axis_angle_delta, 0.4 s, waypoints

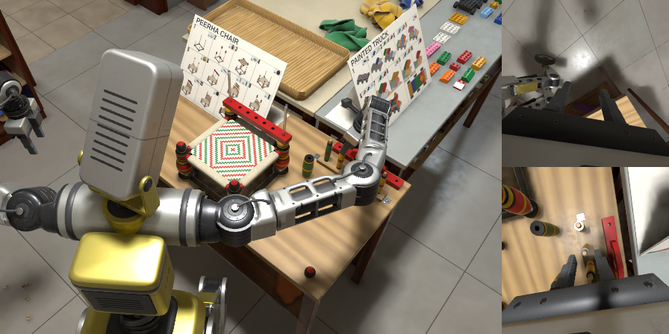R 479 -525 845, 16 21 -97, 80 -61 0, 34. L 349 379 942, 0 0 -100, 100 6 0, 54. Base. Camera -456 -288 1899, 62 4 -78, 7 -100 0

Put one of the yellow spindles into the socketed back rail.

right position: 0.4 0.6 -5.0
left position: 0.0 0.0 0.0
base: 0.0 0.0 0.0
